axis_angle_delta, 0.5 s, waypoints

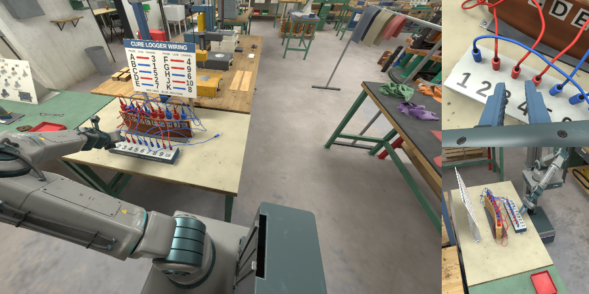R 566 -378 114, 20 -68 -70, -88 -44 18, 22. Base. Head -77 47. Camera -59 73 680, 15 -66 -73, -97 -22 0

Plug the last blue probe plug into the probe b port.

position: -14.7 -2.7 2.4; rotation: 0.14 0.77 0.63 30.2
base: 0.0 0.0 0.0
